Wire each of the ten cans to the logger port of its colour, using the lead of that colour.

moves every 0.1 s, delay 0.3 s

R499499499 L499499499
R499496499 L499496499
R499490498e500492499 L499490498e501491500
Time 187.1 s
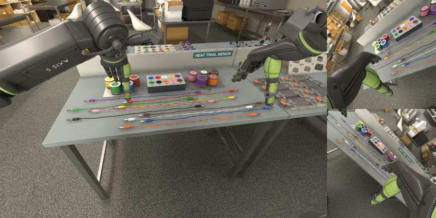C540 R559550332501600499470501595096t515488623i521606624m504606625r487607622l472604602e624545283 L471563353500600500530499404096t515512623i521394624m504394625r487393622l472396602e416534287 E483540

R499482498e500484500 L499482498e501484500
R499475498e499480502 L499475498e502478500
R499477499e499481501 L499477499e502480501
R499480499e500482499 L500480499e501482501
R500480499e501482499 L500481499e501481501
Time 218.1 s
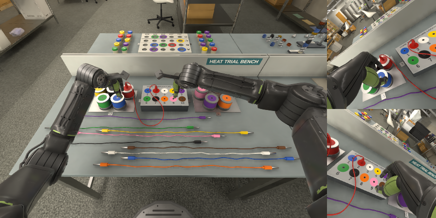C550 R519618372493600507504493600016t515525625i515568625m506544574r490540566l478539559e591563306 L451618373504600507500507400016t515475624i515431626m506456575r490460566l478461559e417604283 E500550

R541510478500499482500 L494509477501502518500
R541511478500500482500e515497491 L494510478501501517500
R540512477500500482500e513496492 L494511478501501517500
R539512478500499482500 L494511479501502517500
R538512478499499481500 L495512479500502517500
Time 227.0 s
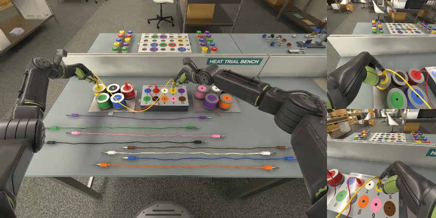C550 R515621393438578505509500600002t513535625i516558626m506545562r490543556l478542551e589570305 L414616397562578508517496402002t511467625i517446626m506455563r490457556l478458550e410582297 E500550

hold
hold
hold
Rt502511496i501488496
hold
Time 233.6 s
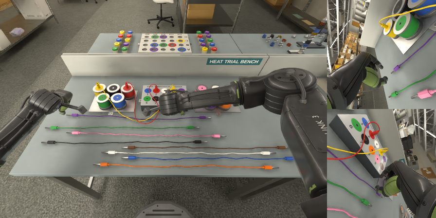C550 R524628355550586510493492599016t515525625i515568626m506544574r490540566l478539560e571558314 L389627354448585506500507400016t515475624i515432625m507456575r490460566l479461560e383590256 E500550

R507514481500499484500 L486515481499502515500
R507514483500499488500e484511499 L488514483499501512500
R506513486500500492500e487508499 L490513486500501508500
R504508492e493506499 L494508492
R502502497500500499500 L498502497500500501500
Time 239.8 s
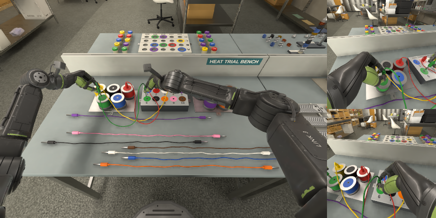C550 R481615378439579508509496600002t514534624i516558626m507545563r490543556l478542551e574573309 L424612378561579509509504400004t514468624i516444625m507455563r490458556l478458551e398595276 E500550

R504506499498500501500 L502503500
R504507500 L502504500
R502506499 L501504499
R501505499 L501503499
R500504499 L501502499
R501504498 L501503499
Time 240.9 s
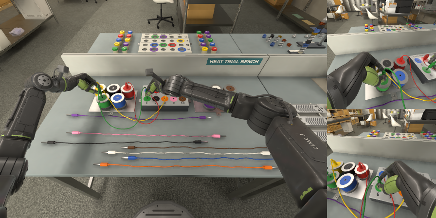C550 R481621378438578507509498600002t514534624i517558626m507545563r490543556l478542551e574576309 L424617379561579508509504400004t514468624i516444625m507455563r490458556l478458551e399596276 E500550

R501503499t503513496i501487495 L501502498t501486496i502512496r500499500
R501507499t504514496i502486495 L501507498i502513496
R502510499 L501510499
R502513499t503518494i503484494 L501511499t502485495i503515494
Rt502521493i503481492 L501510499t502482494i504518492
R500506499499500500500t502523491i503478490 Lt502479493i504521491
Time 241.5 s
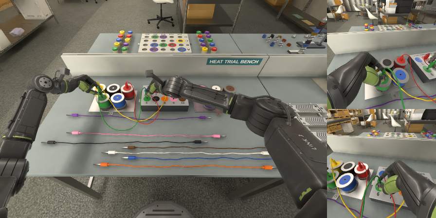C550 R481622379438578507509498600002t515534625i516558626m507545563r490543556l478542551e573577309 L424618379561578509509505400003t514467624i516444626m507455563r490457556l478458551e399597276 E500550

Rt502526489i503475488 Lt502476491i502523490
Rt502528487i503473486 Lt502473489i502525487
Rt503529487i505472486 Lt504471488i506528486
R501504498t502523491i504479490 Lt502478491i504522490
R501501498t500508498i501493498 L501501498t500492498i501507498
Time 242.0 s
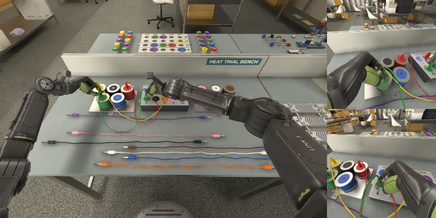C550 R481624379438578507509498600001t515535624i516557625m507545563r490543556l478542551e572578309 L424620379562578509509505400002t514467624i516444626m507455562r490457556l478458551e400598277 E500550

R500498498t500499500i499501500 L501498498t500501500i500499500
R500496498t500497500i499503500 L501496498t500503500i499497500
R499494498t500495500i499504500e499494502 L502494498t500505500i499495500
R496490499t500491500i499510500m500499505r500498504l500499504 L506490499t501510500i499488499m500502504r500500503l500502504
R492488499t500493500i499508500m500499504r500499504l500499503 L510488498t501506500m500501504r500501504l500501503
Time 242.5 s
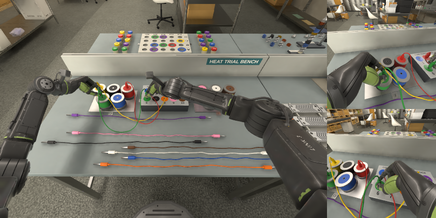C550 R481624379438578507509499600004t515533625i516560626m507545563r490543556l478542551e573578308 L424620378561579508509504400006t514469624i516442626m507455563r490457556l478458551e400598276 E500550

R487490496t500496500m500499507r500498507l501498506 L516490495t500502500i499494500m500500506r500502507l501502505
R483493493i500501500m500500504l500499503 L519493492i500499500m500500506r500501504l501501502
R484497492m500501504r500500503l500500503 L519497491m499499504r500499503l500500502
R487501492m500500502r500500502l500500502 L516500491t500499500m499500502r500500502l500500502
R493506494t500501500m499500503r500500502l501499502 L510506493m500500502r500500502
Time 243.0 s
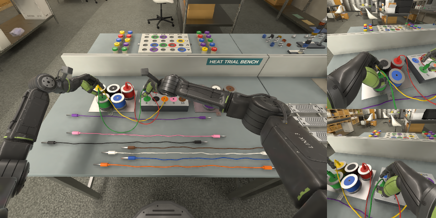C550 R475620377438578507509499600016t515525625i515569626m507544570r490540563l478539557e569576309 L430616377561579509509504400017t515476624i515431625m507456569r490459562l478460556e400598275 E500550

R498511496m499500503r500500502l501500501 L504511497m500500503l500500502
R500515498m499500503l501500501 L501515499m500500503r500501501
R502518499m500500503l500500501e496506498 L500517499m500500504r500501501l501500501
R503521499m500500504 L500520498r500501501
R504526498 L500524497m500500504r500501501
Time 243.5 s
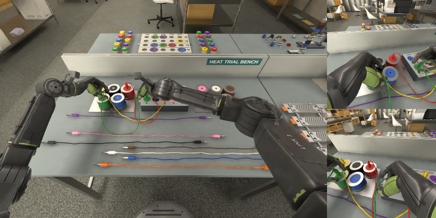C550 R471623375438578507509498600016t515525625i515569626m506544573r490540565l479539559e566578309 L434619375561579509509505400016t515475624i515431625m506456572r490459565l478460558e400601273 E500550

R503527498 L501526497l500501501
R502522497r500499501 L501520498r500500501
L502519498m500499503
R502522498m501500502
hold
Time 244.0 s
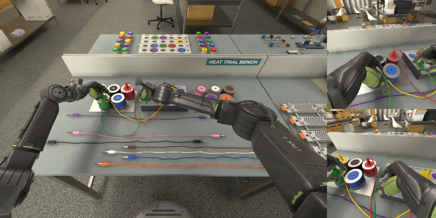C549 R471628377439578509508495600015t515526625i515569626m506543575r490541566l478539560e564581310 L433624376560579512509508401016t515475624i515431625m506457574r490460566l479461559e401603273 E500550

hold
R504506498496501498500 L499507498495500501500m500499502
R506491498496500495500 L496495498495500505500
R510476498498500493500r500500499e508477508 L492483498497500509500
R514467496500500490500m500500499 L488474495499500513500m500499501
R518471493501499488500 L486477492500500515500m500499500r500500499
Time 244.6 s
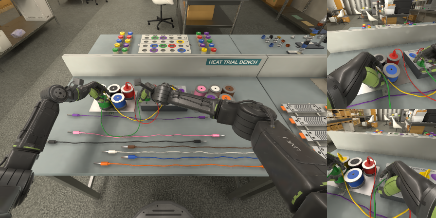C550 R471627376441581508507495600016t515526625i515569626m506544576r490540567l478539560e564580310 L433624375558581511509507401016t515475624i515431625m506457575r490460567l478461560e401603273 E500550

R520481492501498487500 L486485492500501517500m500500498
R524491493501498486500m500500499 L486493493500501518500
R527496493501498484500 L486497494500501518500t501496499i500504499m500501498
R528500492501498483500e507484502 L487500494500501517500t501490498i501509498m500500497r500500497l501499498
R528502492501498483500e508484501 L487500494500500517500t502485496i502514496m500500497
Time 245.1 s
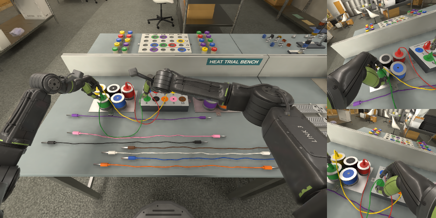C550 R480616373459591507505494600015t515526625i515569626m506544575r490540566l478539560e569568312 L427616372536593508506506400016t515475624i515431625m506456576r490460566l478461560e395596272 E500550

R528503492501498484500 L487501493500500518500t500504501i499496501m500500501r500500501l500500501
R527503492501499485500 L487502493500501518500m500500502
R527503492501498485500 L487504493500501518500
R527504492501498484500 L487505494500501518500
R529505492502498483500 L487506494500500518500
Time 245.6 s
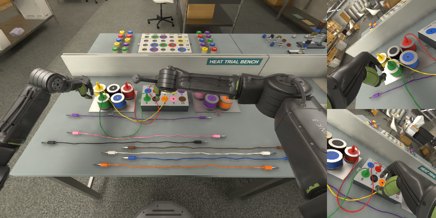C550 R497617369491599509498491600015t515526625i515568626m506544575r490540566l478539560e575559312 L417617368500600508503508400006t516468623i516437624m506456573r490460565l479461559e391591271 E500550

R529506491502498482500e503492500 L487506494500500517500
R528508491501498483500e502493500 L488507493500501517500
R527509492501498483500e501497500 L488508493500501517500
R527510492501498483500e501497500 L489509494500501517500
R527512492501498483500 L489512494500500517500
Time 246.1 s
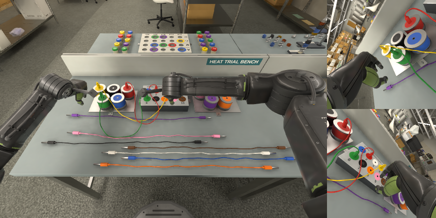C550 R512620365518598512492489599015t515526625i515568626m506544575r490540566l478539560e578556312 L409620366471595508499508400016t515474624i515432625m506456574r490460566l478461560e390591270 E500550

R526512493502499483500 L489513494500500516500
R526515492502498483500 L491514495500501514500
R527516492501498482500 L492514496500501513500
R527516492501498482500 L493515496500500513500
R526516492501498484500e494505501 L493516496500500512500
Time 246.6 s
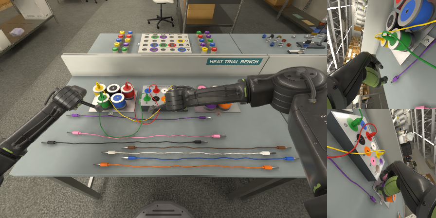C550 R527625362547587516485490598015t515526625i515568626m506544575r490540566l478539560e578555312 L401626363443582508496507400016t515474624i515432625m506456574r490460566l478461560e390592268 E500550

R525517492501499485500 L493516496500501511500
R522515494501499489500 L494515496500500509500
R518514495501499493500 L496513496500500507500
R511508497 L498507498
R504502498500500499500 L500501499
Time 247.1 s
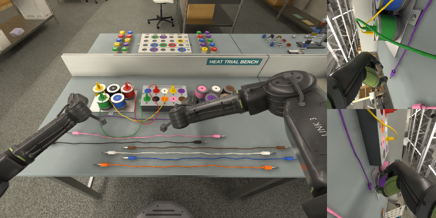C550 R543635358573566520479494597015t515526625i515568626m506544575r490540566l478539560e577560312 L395635361425565509493505400016t515474624i515432625m506456574r490460566l478461560e392596266 E500550

hold
hold
R501506499t500506500i500494500 L501504499501501500500t500495500i500504500
R502513499 L501510499501502500500
R502513499t500505500i500494500 L502512499500503500500t500495500i500504500
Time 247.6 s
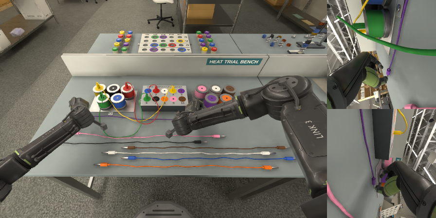C550 R547638357575562521477494597015t515526625i515568626m506544575r490540566l478539560e577561312 L394638360422562509492505400016t515474624i515432625m506456574r490460566l478461560e392597266 E500550

R502509499500500500500t500505500i500494500 L501508499t499496500i500504500
R502505499t500505500i501494500 L501503499t499496500i500504500
Rt501505500i501494500 L501501499t500496500i500505500
Rt503505498i501494498 Lt501496500i500505500
R501501499t503512496i502486495m500500497r500501498l501500498 Lt502495500
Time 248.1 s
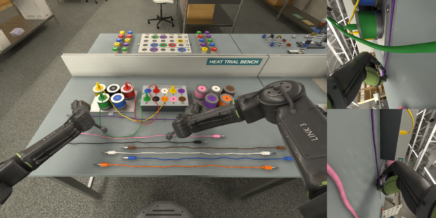C550 R548643357575562521478494597004t513533625i515561626m506543574r490540566l478539560e576565311 L394643361422562512489505401007t514468624i515437625m506456574r490460566l478461560e393598265 E500550

Rt504520492i504480491r500500497 Lt503495499i501505499l501500499
Rt504521492i504479491m500500497r500500497l501500497 Lt503488496i502512496m500500498r500500497l501500498
Rt504522492i504479491m500500497r500500497 Lt504480492i504520492m500500497l501500497
R500502498499500500500t504521492i502479491m500500497r500500497l501500497 Lt504479492i504521491m500500497r500500497
Ri499479491m500500497r500500497 Lt503479492i503522490m500500497r500500497l501500497
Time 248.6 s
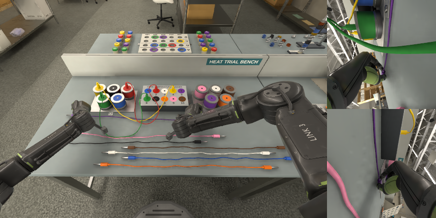C550 R548643358576562521478494597001t514535624i517558626m507544572r490540564l479539558e576565311 L394643361422562512489505401002t513466625i516440626m506456574r490460566l479461560e393598265 E500550

R499509495i494483492m500500497r500500497l500500498 Lm500500497r500500497
Rt509517494m500500497r500501497l500500498 Lt505480492m500500497r500500497l500500498
R503501499 Lt508482493i492513494m500500497r500500497l500500498
R502495501i502480491m500500497r500501498l500501498
R501494505 Lt512487496m500500497r500499498l500499498
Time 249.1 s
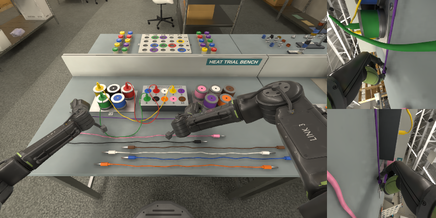C550 R547643358576562521478494597000t506537623i518556625m507544567r490540559l479539554e575565312 L393641362422561513489507401000t508460622i528449623m506456569r490460561l479461555e393598266 E500550

R499497508t508515496i500485494m500501498r499501499e496495502 Lt515486496i498514494m500500497r500499498l500499498
R498502507t507511497i496492496m500501498r499501499l500501499 Le498497501
R499504505t507507499i496494498 Li500516493m500499498r499499499l500499499
R500503502i500491496r500501499l500501499
Rt504508498i501489496r500502499
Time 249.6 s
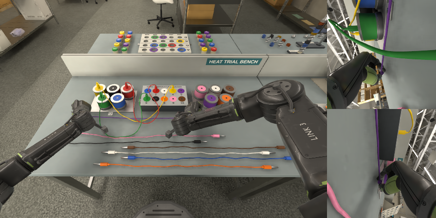C550 R547642360576562521478495597000t507536623i520555625m507544563r490541557l479540552e574564312 L394642361422562512489506401000t500458620i519447624m506456564r490459557l479460552e392598266 E500550

Rt502512496i502487495 Lt517484496r500498499l500499499
Rt500510497i501490497
Rt501508497i501491497
Rt501503499i500496499
Rt501499500i500501500
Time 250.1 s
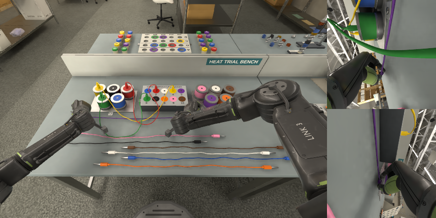C550 R547643361576562521478495597001t510534624i517557625m507545562r490543556l478541551e574564312 L394642361422562512489506401000t500459621i519448624m506455563r490458556l478458551e392597266 E500550

Rt501497501i500503500
Rt501496500i500505500
Rt503495500i500507500m500498503r500500503l500499503
Rt504497500i499507500m500499507r500498506
Rt504499500i499506500m500499505r500499504l501498506
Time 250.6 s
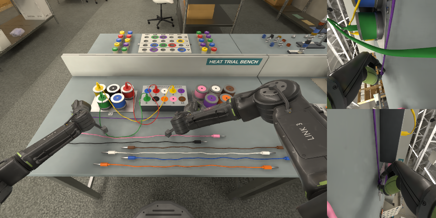C550 R547643361576562521478495597004t510532624i516558625m507545562r490543556l478541551e574565312 L394642361422562512489506401000t500459621i519448624m506455563r490457556l478458551e392597266 E500550

Ri498505500m500500503r500498505l501499504
Rt502501500i498505501m500500506r500499504l500500503
Rt503501500i498506501r500498503l500500502
Rr500500502
Rr500500502l501500501
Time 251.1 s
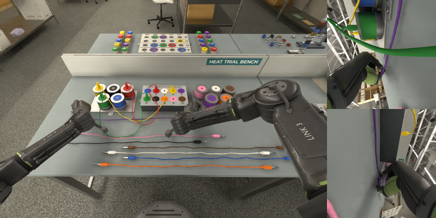C550 R547643361576562520478495597010t513528624i516563624m507543568r490541561l478539556e574565312 L394642361422562512489506401000t500459621i519448624m506455563r490457556l478458551e392597266 E500550

Rt504501501i499506502l501500501
hold
Rt504504500i499503501m499500501l500500501
Rt502506500i500497501
R500501501t502507500i500496500
Ri500494500
Rt502506500i501493500
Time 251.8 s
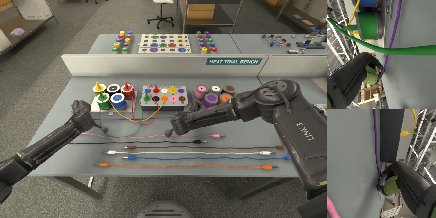C550 R547643361576562520478495597008t513530625i515564625m506543574r490540566l479539559e574564312 L394642361422562512489506401000t500459621i519447624m506455563r490457556l478458551e392597266 E500550

Rt503504499i501496499
Rt503512496i502488496m500500498r500500498l501500498
Rt504520492i504481491m501500497r500500497
Rt504522491i504479490r500500497l501500497
Rt504522491i504477490m500500497r500500497
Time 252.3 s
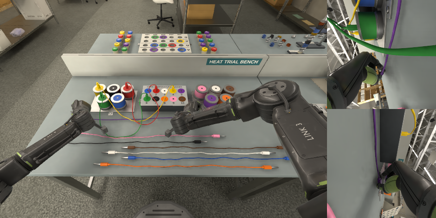C550 R547643361576562521478495597002t513534625i516560626m506543574r490540566l478539559e574565312 L394642361422562512489506401000t500459621i519448624m506455563r490457556l478458551e392597266 E500550

Rt503521492i503478491m500500497r500500497l500500498 Lt516483495
Rm500500497r500500497l500500498
hold
Rt506521492i500478491m500500497r500501497l500501498 L501499500500500500500
hold
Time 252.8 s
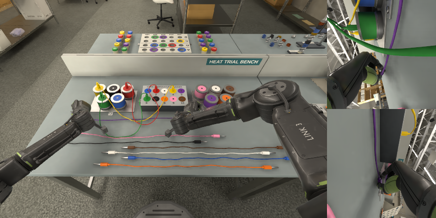C550 R547643362576561521478494597000t513536624i518559626m506543569r490540561l479540556e574564312 L394642361422562512489506401000t500459621i519448624m506455563r490457556l478458551e392597266 E500550

Rt509521492m500500497r500501497l500501498
R502500499
Ri504479491m500501498r500501498l500501498 L501498499
hold
hold
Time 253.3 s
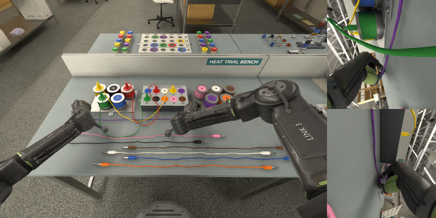C550 R547643361576562521478494597000t513536624i516559626m507543565r490541557l478541552e574565312 L394642361422562512489506401000t500459621i519448624m506455563r490457556l478458551e393597266 E500550

Rt504522492m500501499r499501499
hold
Lt508491499i500508497
Lt501500500i500501500
Lt500502500i500498500
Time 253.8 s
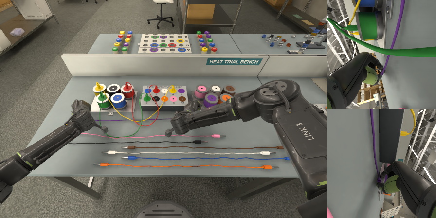C550 R547643361576562521478494597001t514536624i518558626m507545563r490542556l478542551e574565312 L394642361422562512489506401000t500459621i519448624m506455563r490457556l478458551e393597266 E500550

Lt501504500i500496500
Lt506511501i499489500m500501503r500501502l500501501
Lt512514502i498485500m500501507r500500504l501503503
Lt512511503i497489501m500502507r500501503l500501504
Lt509504502i498495501m500500506r500502506l500501503
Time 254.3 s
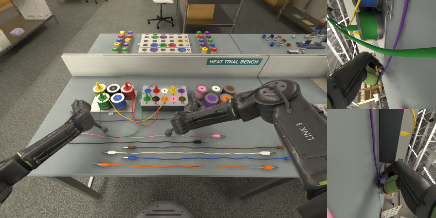C550 R547643361576562521478494597001t514536624i518558626m507545563r490543556l478542551e574565312 L394642361422562512489506401000t499463621i519444625m506455563r490457556l478458551e393597266 E500550

L500500499t505500501m500500505r500502505l501501505
L500501498i499501500m500500502r500501505
L500500498t502500500m500500502r500500502l501500504
Rt505523491r500501500 L500497499r500500502
L500494499
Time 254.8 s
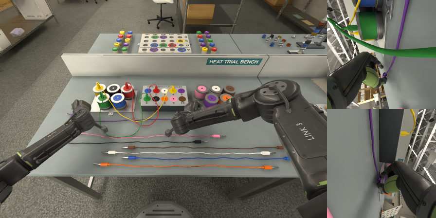C550 R547643361576562521478494597001t514536624i518558626m507545563r490543556l478542551e574565312 L394642361422562512489506401016t513475624i516431626m506457572r490460563l478461556e393597266 E500550

L501490499
L501488500
L501489500
L500493499
hold
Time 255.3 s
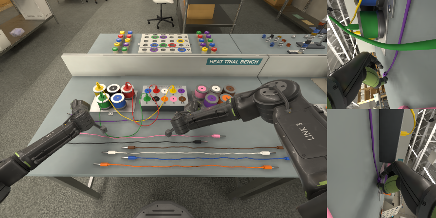C550 R547643361576562521478494597001t514536624i518558626m507545563r490543556l478542551e574565312 L394640361422562512489506401016t515475624i515432626m506457574r490460566l479461560e392596266 E500550

hold
hold
L501499499500503501500
L501498498500507501500
L499498496500511500500
